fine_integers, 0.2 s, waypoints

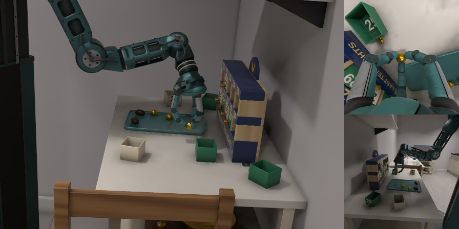R 461 228 68, 10 -5 -99, -89 45 -11, 20, tips 0 -19 152, 15 8 152, -17 10 153. Base. Camera 1025 -971 583, -43 83 -35, 87 48 7
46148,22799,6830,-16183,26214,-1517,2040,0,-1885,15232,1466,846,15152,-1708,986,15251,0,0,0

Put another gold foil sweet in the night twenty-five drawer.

50327,19402,7830,-16134,26294,-1450,655,0,-1274,14984,950,495,14873,-931,557,14934,42,0,2
